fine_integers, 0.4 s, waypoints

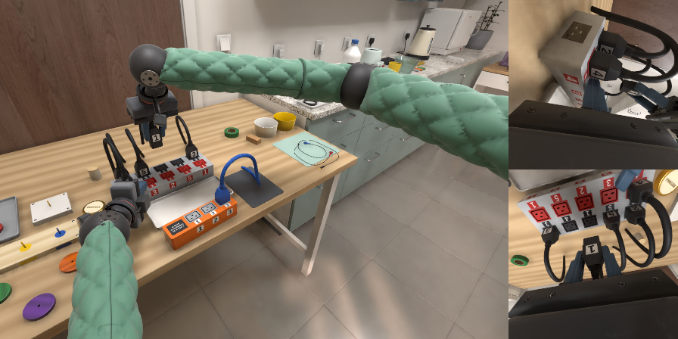R 809 -700 168, 25 -27 -93, 74 68 0, 33. L 825 -601 61, 11 -97 -23, 2 -23 97, 0. Camera 510 -87 511, 2 -81 -59, -100 -6 4
80886,-69961,16831,11212,25540,-2102,3287,82540,-60056,6149,17991,1006,844,0

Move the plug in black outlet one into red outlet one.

77298,-72744,23223,10330,25788,-1993,1988,82471,-60472,4043,18481,1030,771,0
